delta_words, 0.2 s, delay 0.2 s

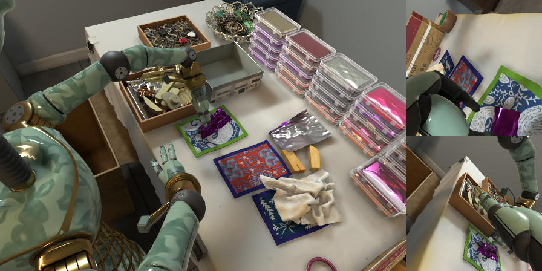R -33 564 289, 2 98 19, -26 -18 95, 25, tips 47 87 62, 22 121 81, 3 128 86. L 38 660 567, 17 98 7, -38 0 92, 19, tips 13 -17 105, 13 -61 106, 5 -37 62. Camera 1476, 5 79 61, 100 -6 0

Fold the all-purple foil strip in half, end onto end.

R right 0 tipaway 0 close 1t499500500i500500501m500500500 L right 2 up 1 tipaway 0 close 1t500500500i500500500m500500500
